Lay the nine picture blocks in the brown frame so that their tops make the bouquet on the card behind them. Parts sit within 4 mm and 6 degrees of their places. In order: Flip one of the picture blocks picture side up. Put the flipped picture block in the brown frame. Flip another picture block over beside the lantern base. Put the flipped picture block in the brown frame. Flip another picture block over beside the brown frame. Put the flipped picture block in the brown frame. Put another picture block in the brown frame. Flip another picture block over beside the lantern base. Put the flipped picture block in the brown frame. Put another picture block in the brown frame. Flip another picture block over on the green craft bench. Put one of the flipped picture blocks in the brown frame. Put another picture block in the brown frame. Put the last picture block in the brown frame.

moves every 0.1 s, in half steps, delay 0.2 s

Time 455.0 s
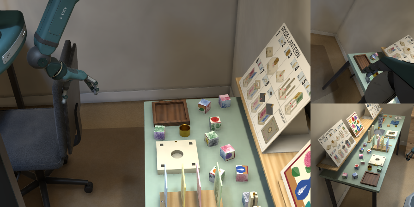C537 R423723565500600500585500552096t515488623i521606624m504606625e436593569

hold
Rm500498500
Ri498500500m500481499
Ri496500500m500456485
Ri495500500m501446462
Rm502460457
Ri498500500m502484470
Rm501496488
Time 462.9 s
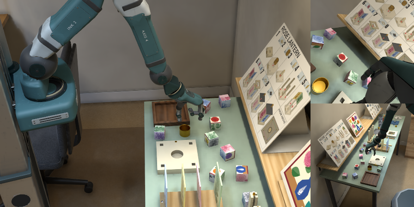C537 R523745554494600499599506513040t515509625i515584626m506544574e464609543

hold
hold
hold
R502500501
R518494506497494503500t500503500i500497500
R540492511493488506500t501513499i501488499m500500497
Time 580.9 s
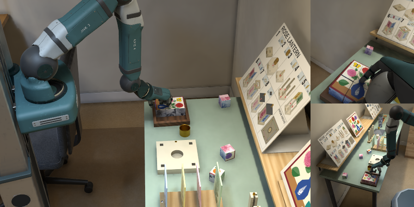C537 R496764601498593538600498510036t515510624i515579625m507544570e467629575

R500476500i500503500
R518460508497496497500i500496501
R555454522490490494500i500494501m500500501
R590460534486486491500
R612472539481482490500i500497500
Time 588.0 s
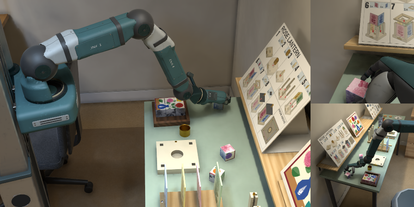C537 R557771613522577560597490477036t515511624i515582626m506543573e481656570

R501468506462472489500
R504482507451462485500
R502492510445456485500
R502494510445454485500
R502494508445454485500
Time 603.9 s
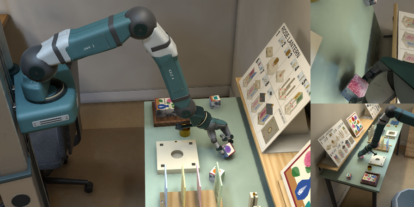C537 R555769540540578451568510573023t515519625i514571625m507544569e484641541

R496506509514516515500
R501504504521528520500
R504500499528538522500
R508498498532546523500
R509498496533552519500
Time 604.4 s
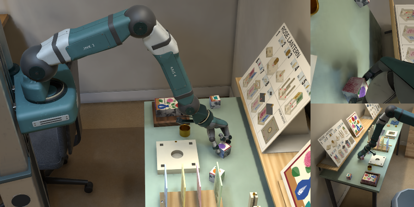C537 R553771543523588458576511564023t515519625i515571625m507544569e484640541

R509498494532554515500
R506498492531556511500
R504500493531556509500
R502500493532556505500
R500500492531556501500
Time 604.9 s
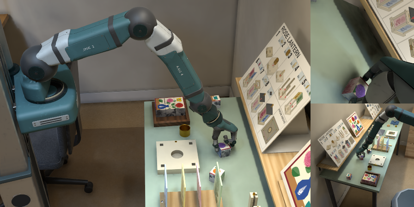C537 R554771543493598484596511525023t515519625i515571625m507544569e484641539

R500500490529552499500
R500502492524542496500
R499502496516528496500
hold
hold
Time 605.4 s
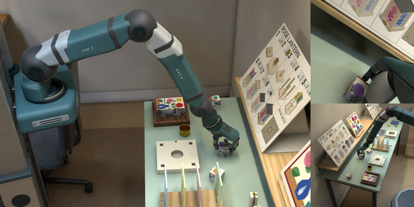C537 R554771542492598516597512480023t515519625i515571625m507544569e484641536

Rt499504499i501496500m500500499
hold
Rt500502500i501498500
Rt501500500i500500499m500500501
Rt501498500i500502499
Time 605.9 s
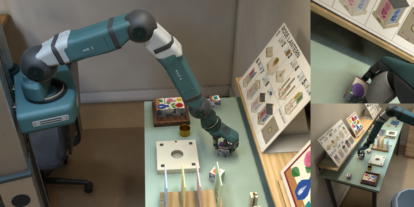C537 R554771542493598519596511475023t514519624i515571626m507544568e484641536

Rt500496500i499504500
Rt500491500i499511500m500500501
Rt500494500i500509500m500500503
Rt500497500m500500504
hold
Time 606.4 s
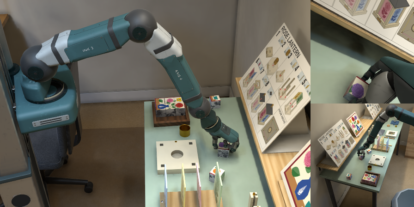C537 R554772542493598519596512475031t515514624i515576625m507544569e484641536

R500492500m499500502
R500480500
R500468500500500498500
R500458500498496492500
R498470500497494486500
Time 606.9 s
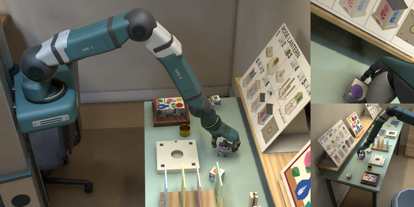C537 R554770542493598519596512475037t515511624i515582625m506544574e484640536

R499500502496492484500
R499522502495494489500
R498526500499498494500
R500518500
R500508500
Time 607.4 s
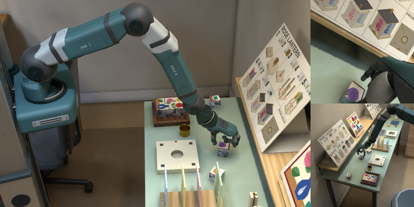C537 R554766542502599516598501480037t515511624i515582625m506544574e482637536

hold
hold
Rt500505500i500495500
hold
Ri500495500
Rt500504500i500495500
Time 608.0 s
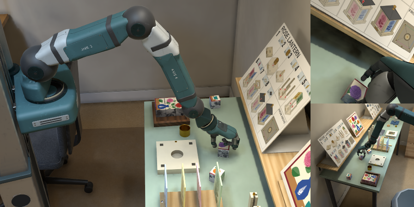C537 R554768542503599516598500480035t515512624i515581625m506544574e483639536

Rt500504500
Rt500504500i500496500
Rt500504500i500496500
Rt500504500i500496500
Rt500499500i500499500
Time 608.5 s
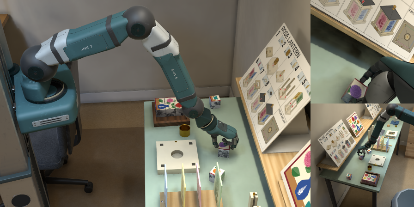C537 R554768542503599516598500480025t515519625i515574625m506544574e483639536

Rt500503499i500497499
Rt500504499m501500497
R500502498506508499500t500505499i500497500
R500502498514518497500m500500497
R497502497521526493500m500500497
R495502495524530490500
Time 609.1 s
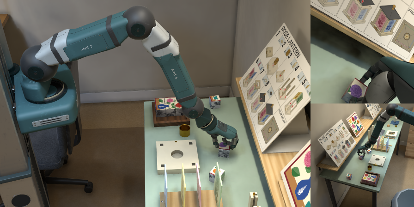C537 R554769542504598517597500477023t515520624i515572625m507544571e483639536

R497502495521526493500t501503500i501496499
R497502497515518494500
R500502498
R500498500502502500500
R499484502
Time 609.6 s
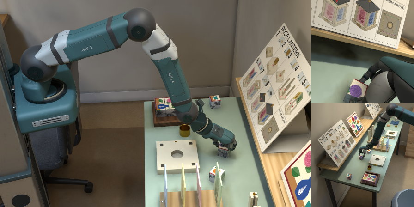C537 R553769542516593533590500456022t515520624i516572625m507544568e484640535

R494468510500498500500
R477460543498488500500
R460460580496480501500
R445468602494474501500
R436476608494470501500
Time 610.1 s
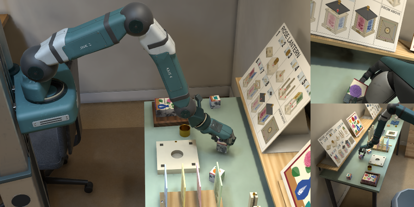C537 R551763546515593533591500458023t515520624i516572625m507544568e481634537

R428484608494468501500
R421490608495468503500
R418494602494468501500
R417500592494470501500
R428508575496474501500
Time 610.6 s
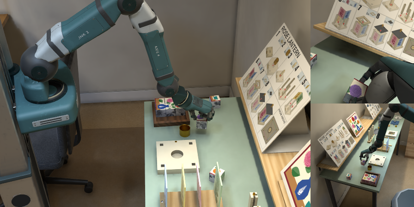C537 R533757572506595530599499484023t515520624i516572625m507544568e474625552

R442516557496480501500
R463522536498488500500
R482522519500494502500
R494514508
hold
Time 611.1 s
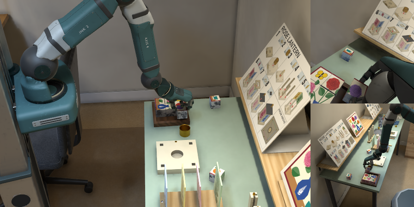C537 R516760589499596527600499505023t515520624i516572625m507544568e471624563

R499500502
hold
R500500500
R502500500500500500500
R500500502
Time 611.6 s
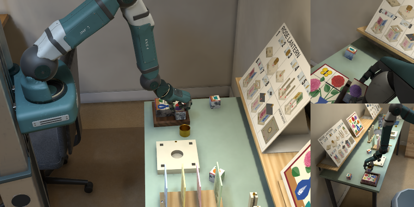C537 R515762590499596527600500506023t515520624i516572625m507544568e471626564

R500502508500498500500
R499502513500496500500
R499502513
R500502510500498500500
R499504506
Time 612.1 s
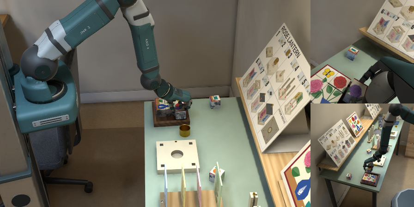C537 R515762592498596527600500507023t515520624i516572625m507544568e471626565

R501506504
R500510502
R502514500
R506514501
R506514501
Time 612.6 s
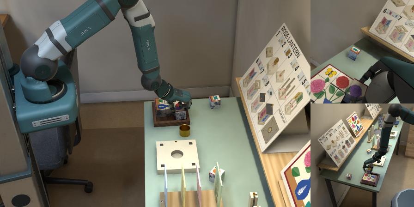C537 R515764593498596527600500508023t515520624i516572625m507544568e472628566

R502512501
R502508501
R502504500
hold
hold
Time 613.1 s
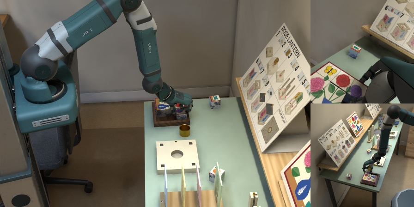C537 R516767593498596527600500508023t515520624i516572625m507544568e473631566

Rt500503500i500498500
Rt500501500i500499500
Rt500499500i500501500
Rt500497500i500503500
Rt500495500i500505500
Rt500492500i500508500m500500503
Rt500494500m500500504
Rt500497500m500500504
Rm500500503
hold
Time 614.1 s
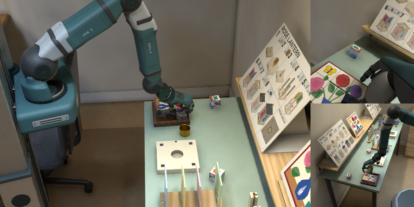C537 R516768593498596527600500508035t515512625i516580625m507544571e473631566

R500498500
R500484500
R501466498
R513450478500504500500
R530444454500512500500i500501501
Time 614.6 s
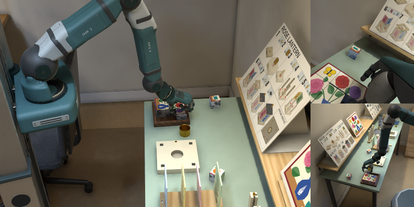C537 R517765593498596527600500508036t515511625i516581625m507544574e473630566

R548458425500518500500
R557478404498522500500
R558492391498524500500
R554496384498524500500
R549500379498524500500
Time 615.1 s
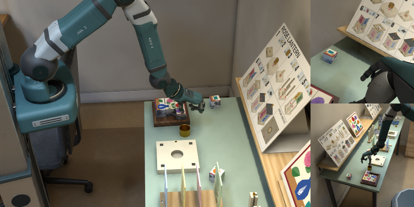C537 R527755576502597526600500493036t515511625i516582626m507544574e471621555

R542502379498524499500
R536506376498524500500
R531508373498524500500
R524510371498524500500
R518512372498522500500
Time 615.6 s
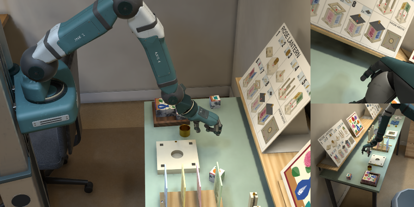C537 R539756544507597523595500470036t515511625i516582626m507544574e475623538

R512516380498522500500
R505520392498518500500
R501522421498512499500
R501522454498508499500
R501512477
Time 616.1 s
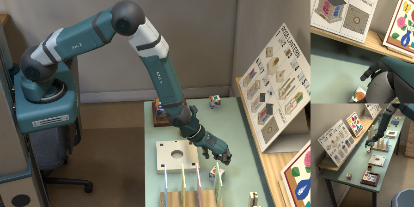C537 R543760514511597520588500452036t515511625i516582626m507544574e477628522

hold
R499500496500500500500
hold
R500502500
R498514500
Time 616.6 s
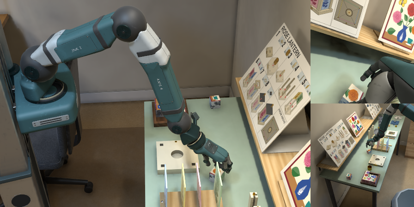C537 R544762510511597520587500450036t515511625i516582626m507544574e478631518

R498528500
R500532500
R500524500
R498512500
hold
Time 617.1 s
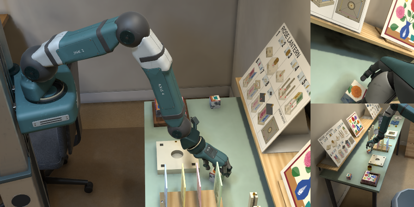C537 R543768510511597520587500450036t515511625i516582626m507544574e479635518

hold
Rt500505500i500496500
hold
R500500500i500495500
Rt500504500i500494500
Rt500504500i500494500
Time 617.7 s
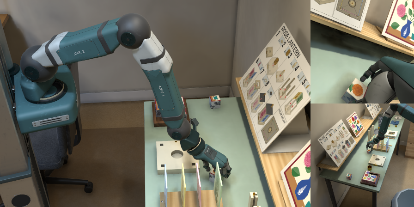C537 R543769510511597520587500450032t515515625i516579626m507544574e480636518

Rt500504500i500493500
Rt500504500i500493500
Rt500500499i500497499
Rt500504499i500494498m500500499
Rt500505499i500495499m500500497
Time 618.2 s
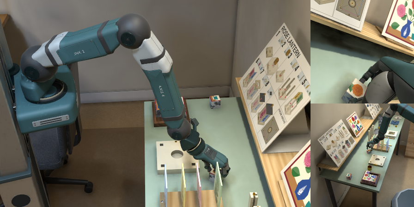C537 R543769510511597520587500450024t515519625i515571626m507544574e480636518

R500492500
R500478502m500500497
R496466526500496500500
R489462566500488500500
R482464597500480500500m500500498
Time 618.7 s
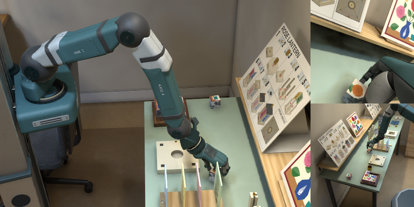C537 R543766510512597520587500450023t515518624i515570626m507544571e479634518

R476470611500478500500
R469474617500476500500
R463478618500476502500
R457482618500476502500
R453482619500474500500
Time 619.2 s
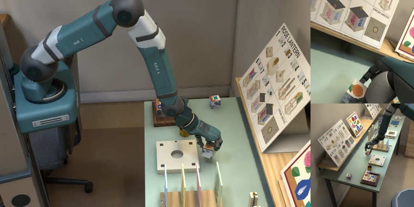C537 R538758534508597521594499466023t515519624i515570626m507544568e476624531

R446484616500474500500
R439488612500474500500
R431490607500474500500
R425492605500474502500
R421496599500474502500
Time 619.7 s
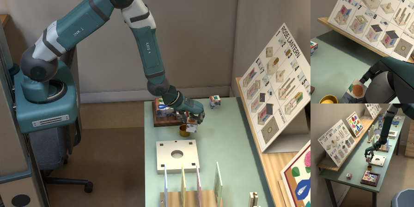C537 R524753563503598522599499489023t515519624i515570626m507544568e470618547

R419502592500474500500
R433518572500478500500
R459540545500486500500
R481548523
R492538510
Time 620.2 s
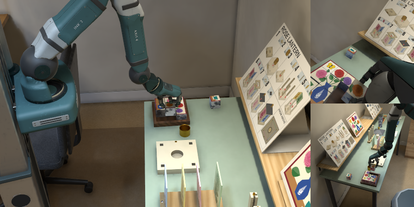C537 R504753586498598522599500513023t515519624i515570626m507544568e464616562

R495524503
hold
R500502500500500500500
hold
hold
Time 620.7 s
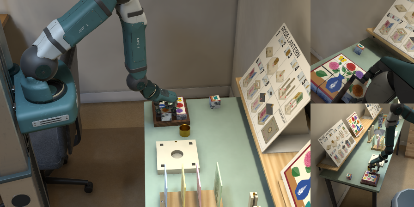C537 R501762589497597522599500516023t515519624i515570626m507544568e468624566

R499500506
R498500511502498500500
R499502513
R498502511500496500500
R500502508
